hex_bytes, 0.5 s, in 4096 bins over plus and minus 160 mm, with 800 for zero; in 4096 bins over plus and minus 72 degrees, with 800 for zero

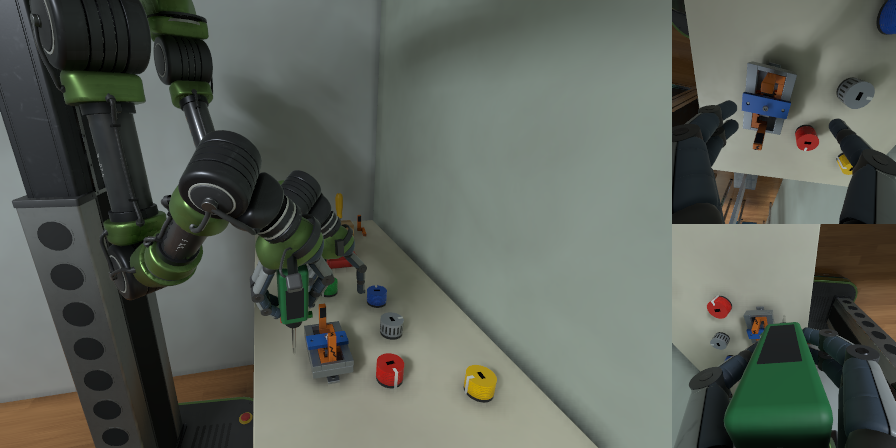R -67 288 451, -5 96 28, -96 3 -26, 36, tips 0 -27 145, 12 26 146, -12 26 146. L -1 390 646, 4 100 -5, 94 -2 35, 102, tips 0 60 146, 12 -59 147, -12 -59 147. Base. Camera 538, 0 34 94, 100 0 0

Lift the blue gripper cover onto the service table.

9FF9257258667918D2D5B80080080080080080080080080075073EA0D80983986F315800800800800800800800800800800800800
